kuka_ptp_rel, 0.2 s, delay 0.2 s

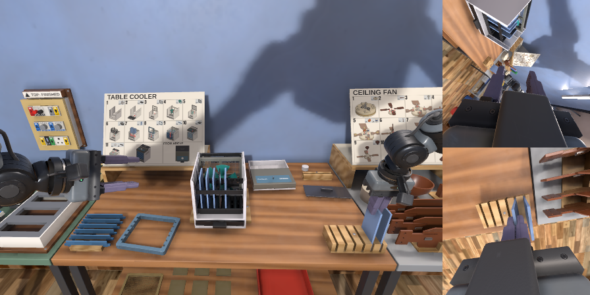R joints -40 41 -27 104 0 -48 83, 127 -321 135, 14 -10 -99, -59 -81 0, 6. L joints 16 54 -45 77 -49 41 114, 404 246 323, 14 -92 -35, 33 -29 90, 44. Torso joints 772. Base. Camera -100 330 608, 76 -48 -44, -55 -83 -3

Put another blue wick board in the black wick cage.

R: PTP_REL {A1 -0.24, A2 0.17, A3 0.18, A4 0.43, A5 -0.08, A6 -0.20, A7 0.11}
R: GRIP(0.0)
